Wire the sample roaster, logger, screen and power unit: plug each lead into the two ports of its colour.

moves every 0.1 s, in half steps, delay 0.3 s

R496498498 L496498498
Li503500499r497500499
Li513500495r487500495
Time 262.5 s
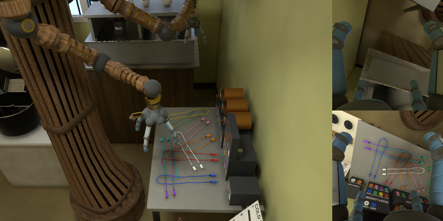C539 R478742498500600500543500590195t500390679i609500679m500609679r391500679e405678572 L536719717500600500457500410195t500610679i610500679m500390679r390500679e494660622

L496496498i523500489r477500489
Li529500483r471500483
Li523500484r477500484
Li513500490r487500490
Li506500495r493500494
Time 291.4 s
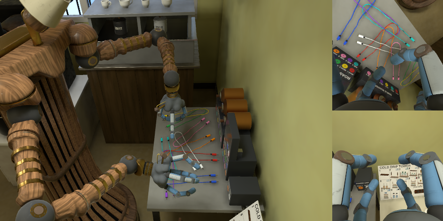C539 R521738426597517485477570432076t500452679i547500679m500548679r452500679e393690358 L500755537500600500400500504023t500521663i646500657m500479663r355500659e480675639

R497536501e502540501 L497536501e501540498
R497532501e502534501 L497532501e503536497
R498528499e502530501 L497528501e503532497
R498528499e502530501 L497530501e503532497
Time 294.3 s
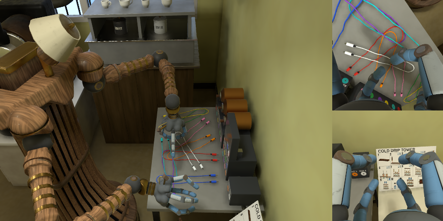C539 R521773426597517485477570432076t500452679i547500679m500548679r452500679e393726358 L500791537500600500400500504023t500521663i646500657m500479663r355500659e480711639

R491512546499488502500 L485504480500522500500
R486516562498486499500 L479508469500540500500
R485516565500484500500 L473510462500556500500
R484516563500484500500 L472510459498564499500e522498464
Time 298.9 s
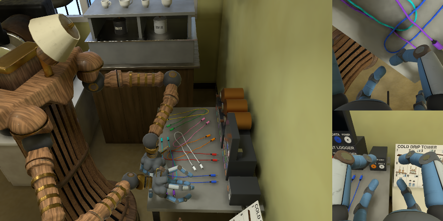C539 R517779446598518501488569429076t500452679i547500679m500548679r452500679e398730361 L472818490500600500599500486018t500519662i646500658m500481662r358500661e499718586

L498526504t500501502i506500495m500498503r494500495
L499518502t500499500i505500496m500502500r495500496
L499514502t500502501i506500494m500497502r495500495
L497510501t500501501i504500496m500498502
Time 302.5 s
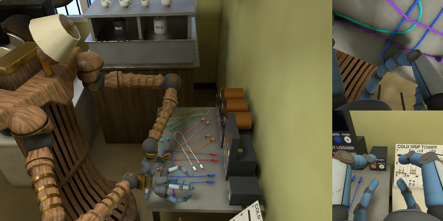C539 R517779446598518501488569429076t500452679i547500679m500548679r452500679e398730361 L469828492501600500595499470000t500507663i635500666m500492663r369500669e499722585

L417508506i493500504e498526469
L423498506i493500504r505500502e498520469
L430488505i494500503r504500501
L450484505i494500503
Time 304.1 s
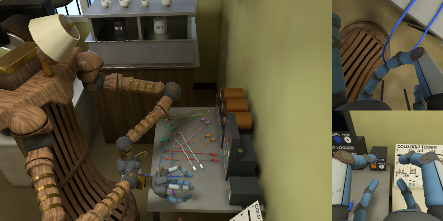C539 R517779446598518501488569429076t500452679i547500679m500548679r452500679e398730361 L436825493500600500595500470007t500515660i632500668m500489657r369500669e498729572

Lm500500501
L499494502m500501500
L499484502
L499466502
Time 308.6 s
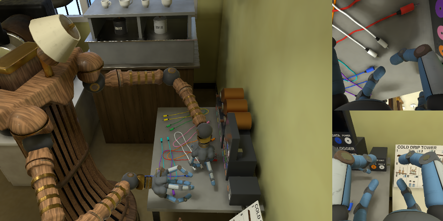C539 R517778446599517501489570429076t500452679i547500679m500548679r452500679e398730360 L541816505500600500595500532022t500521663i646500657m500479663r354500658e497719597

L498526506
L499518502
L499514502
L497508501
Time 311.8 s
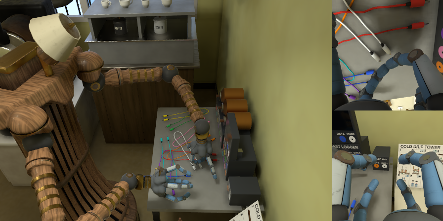C539 R515780450599516505492570429076t500452679i547500679m500548679r452500679e397731361 L539814512502600498584499554000t500508662i639500664m500491662r361500663e496718604

R479516534 L489488510498472499500t500497498i492500506m500504497
Lt500498498i492500506r505500504
L498500499500500500500i493500505m500503498r498500498
L497500501m500503497r495500496
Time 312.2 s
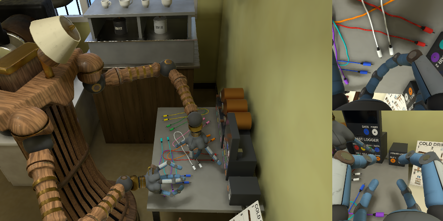C539 R506787464597513522506571429076t500452679i547500679m500548679r452500679e396739361 L534807516508600496554499584000t500507663i641500662m500492663r363500665e493714614

R497498501 Lt500498498i495500503
R496500505 L498498499500502500500i498500502r497500498
R490504513500496500500 L500500491500510500500t500503499i503500498m500498499r492500494
R483510525501490498500 L503504482501522503500t500511500i510500493m500490500
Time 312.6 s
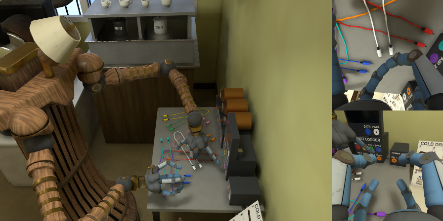C539 R506787464597513522506571429076t500452679i547500679m500548679r452500679e396739361 L534807516507600496554500584000t500507663i633500667m500492663r368500669e493714615

R472522545502484496500 L511510470505540504500t500515500i513500490m500486500r495500496
R461530564502478496500 L515514456507556505500r495500496
R454536576502474496500 L516514453507562505500r494500495e519508430
R453538580502472494500 L515512456505558504500t500501500i502500498r494500494e518508429
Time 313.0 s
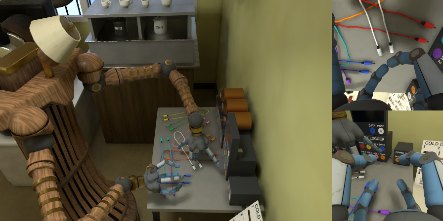C539 R504789469595513527510571430076t500452679i547500679m500548679r452500679e396740362 L535808514505600496563500577008t500514663i638500664m500487662r361500664e493715613

R450540581502472494500 L510508467504542502500m500500501e511504448
R450538581502470496500 L504506480503526499500t500499500m500501500r497500497e507506464
R453536578502472496500 L502502494503512499500t500499500r497500497
R459532569500476496500 L500498500500504500500r497500497
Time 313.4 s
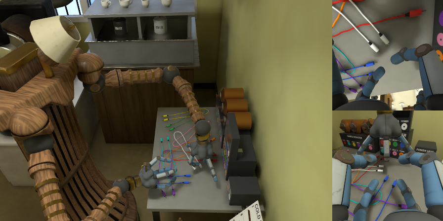C539 R494797485589509545526571435076t500452679i547500679m500548679r452500679e396749365 L539811504500600499590501543025t500523663i645500658m500478663r357500660e497717599

R469524552501482498500 Lr497500497
R483512530501488498500 Lr497500497
R492506514 Lr497500497
hold
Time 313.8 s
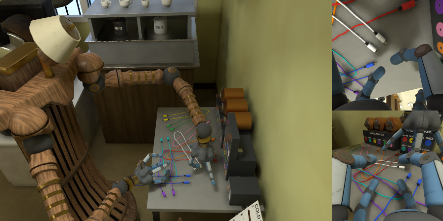C539 R484805502580506560540570441076t500452679i547500679m500548679r452500679e397757369 L539812502500600500594500535024t500522663i646500658m500478663r359500662e498717595

R498498499500498500500 Lr497500497
Lr497500497
hold
L497500501r495500496
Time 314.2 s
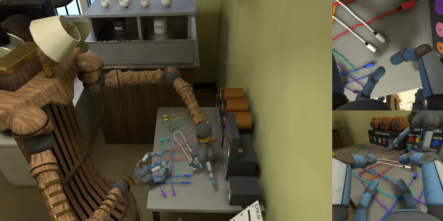C539 R482806505577505563542571443076t500452679i547500679m500548679r452500679e398759371 L540812502500600500594500535024t500522663i646500657m500478663r362500664e498717595

L497504507
L498512519
L498528534r495500496
L498540540r495500496
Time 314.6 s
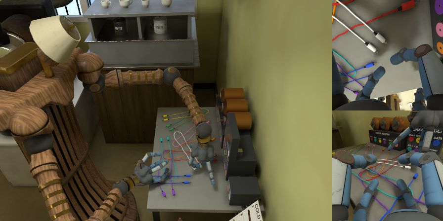C539 R483806504577505564543571443076t500452679i547500679m500548679r452500679e398758370 L539812502500600500594500535024t500522663i646500657m500478663r362500665e498717595

L496546533r496500496e495522517
L498542521e496524505
L498534510r497500497e497524497
L498526504r497500497e499518493
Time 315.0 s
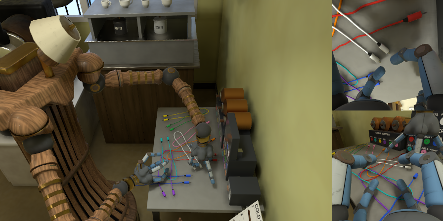C539 R483806504577505564543571443076t500452679i547500679m500548679r452500679e398758370 L539819509500600500594500535024t500522663i646500657m500478663r356500659e497720600

L497522501e500518491
L499514502e501508492
L497508501e501506492
L497506501r497500497
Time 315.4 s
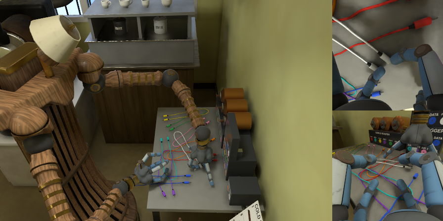C539 R483806504577505564542571443076t500452679i547500679m500548679r452500679e398758370 L539827511500600500594500535024t500522663i646500657m500478663r358500661e496724601

Lm500497503
hold
Lm500496504r497500497
hold
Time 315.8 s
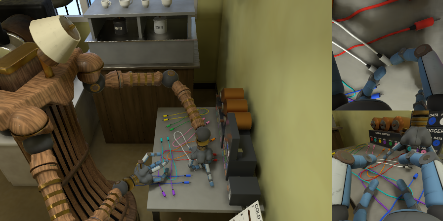C539 R482806504577505564543570443076t500452679i547500679m500548679r452500679e398758370 L539828511499600500594501535021t500522663i646500657m500481660r359500662e496725601

L497506501500498500500m500495504r497500497
L497506501496500509500m500495504r493500494
L499508502494500519500m500495505
L501510503492500523500m500495504r492500493
L500508500490500522500m500495504r497500497
L496506500494500513500
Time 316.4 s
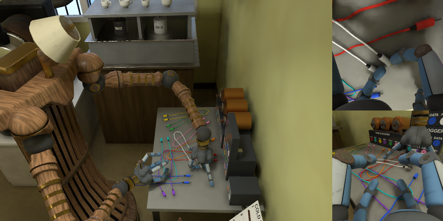C539 R482806504577505564543571443076t500452679i547500679m500548679r452500679e398758370 L539828511496600498593504535022t500522663i646500657m500480662r360500663e496727601

Lm500497502
hold
Lt500501502m500499500
hold
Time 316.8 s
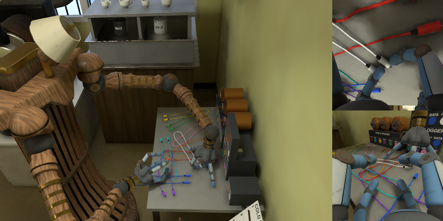C539 R483806504577505564542571443076t500452679i547500679m500548679r452500679e398758370 L540829511482598493592520535024t500520661i646500657m500477665r354500658e495732599

Lt500499502m500505499
L493502497t500497501m500507498
Lt500497501m500507498
Lt500496501m500507499
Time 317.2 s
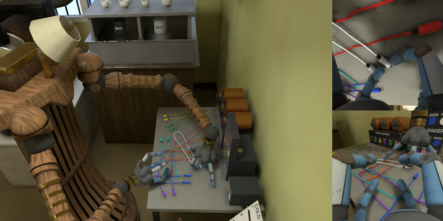C539 R483806504577505564543571443076t500452679i547500679m500548679r452500679e398758370 L540829511482598493592520535024t500520662i646500657m500476665r354500657e495732599

Lt500497501m500506499
Lt500496501m500505500
Lt500496498i499500501m500508494r501500501
Lt500487490i494500505m500523481r506500505
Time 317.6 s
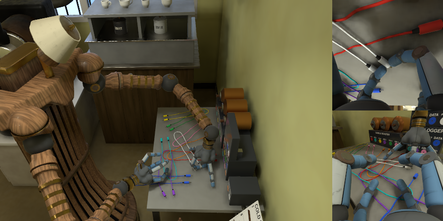C539 R483806504577505564543571443076t500452679i547500679m500548679r452500679e398758370 L539830511482598493592519535012t500516662i646500657m500484663r354500657e495732599

Lt500478480i492500506m500534465r507500506
Lt500476478i492500506m500536462r508500506
Li492500506m500535463r508500506
L496496498i492500506r508500506
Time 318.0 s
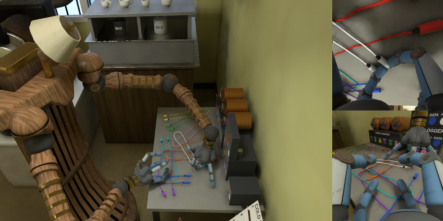C539 R483806504577505564543571443076t500452679i547500679m500548679r452500679e398758370 L539830511482598493592520535007t500513662i645500658m500487663r355500659e495732599

L496492498r508500505
L496484498i492500506r508500505
L496476500i492500506r508500505
L497464503i492500505r508500505
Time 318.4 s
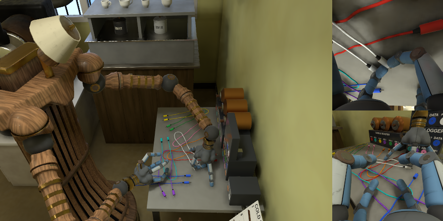C539 R483806504577505564543571443076t500452679i547500679m500548679r452500679e398758370 L539829511481598493592520535005t500512662i641500661m500487662r364500665e495732599

L496454505500496500500i492500505r508500505e504472506
L489446510499478497500i492500505r509500504
L482440516498460495500i492500505r507500503
L478446521497446492500i492500504r506500503
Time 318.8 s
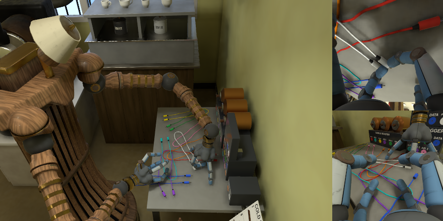C539 R483806504577505564543571443076t500452679i547500679m500548679r452500679e398758370 L539825511482598493592520535005t500512662i632500668m500487662r374500672e495729601

L477456523498438490500i492500504e483470560
L475466522498434490500i493500503e480474557
L476470520498434490500e482474547
L476474520500434489500
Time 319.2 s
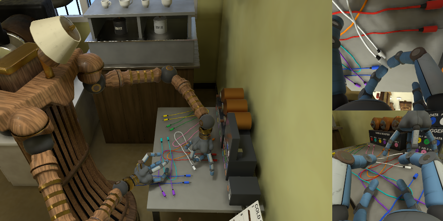C539 R483806504577505564543571443076t500452679i547500679m500548679r452500679e398758370 L536813514489599488580516558005t500512662i622500674m500487662r383500676e493722612

L476478520504434491500
L477474518506434492500
L476476520506434492500e500476500
L474476519506434492500e502474494
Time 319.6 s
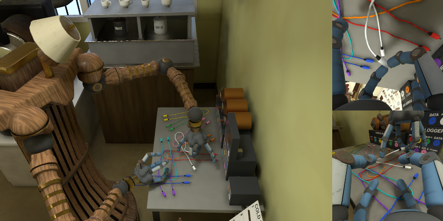C539 R482806505577505564543571443076t500452679i547500679m500548679r452500679e398758370 L532807519504599485543512590005t500512662i616500676m500487662r385500677e489715623

L474474519508434492500e508478486
L473474521509434495500e510480476
L473472523511434496500e512478472
L468474530511438496500e508482482
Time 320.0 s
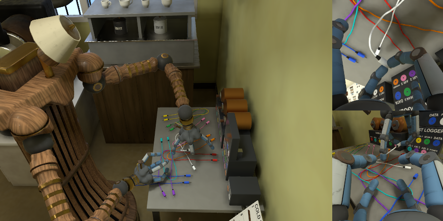C539 R483806505577505564543571443076t500452679i547500679m500548679r452500679e398758370 L527802524517598494495507600005t500512662i616500676m500487662r385500677e488709626

L465474531510446498500e506486487
L472496525506468501500e503496493
L483516514
L492514508
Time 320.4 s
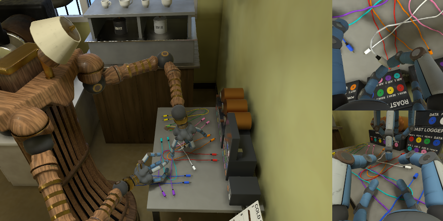C539 R483806504577505564542571443076t500452679i547500679m500548679r452500679e398758370 L522796530520597510448502586005t500512662i616500676m500487662r385500677e489705623

L497504501500500500500
hold
hold
L497498501
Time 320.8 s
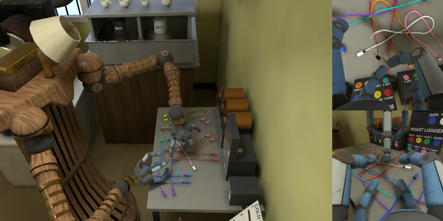C539 R483806505577505564543571443076t500452679i547500679m500548679r452500679e398758370 L518797534518597515437499577005t500512662i616500676m500487662r385500677e489705623

hold
R503498503t500504500i496500500m500495500r505500500
R508496508
R519494517503500497500t500504500i496500500r505500500
R532492527504500495500t500504500i496500500m500495500r505500500
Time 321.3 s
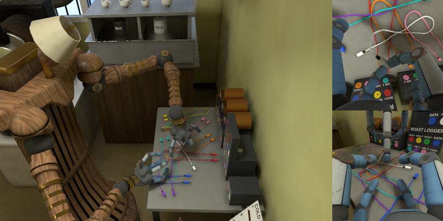C539 R483806505577505564542571443075t500452679i547500679m500548679r452500679e398758370 L518797534518597515437500577005t500512662i616500676m500487662r385500677e489705623

R540492535505500493500t500504500i496500500m500495500r505500500e525522537
R543490536506500492500t500504500i496500500m500495500r505500500
R543490536508500491500t500504500i496500500m500495500r505500500
R543490536508500491500t500504500i496500500m500495500r505500500
